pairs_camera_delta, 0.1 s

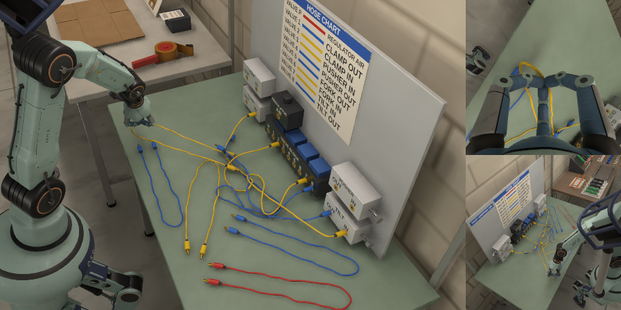R -319 -116 1562, -4 38 92, 84 -49 24, 2, tips 0 -8 134, 8 5 134, -9 4 134. Base. Camera 1105, 0 -72 -70

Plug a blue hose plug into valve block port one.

position x=+8 y=-14 z=-15 rotation rx=+0.3 ry=+0.1 rz=+0.1 grip=-2 thumb thumb_x=+0 thumb_y=+5 thumb_z=-3 index index_x=-6 index_y=-4 index_z=-4 middle middle_x=+6 middle_y=-2 middle_z=-4
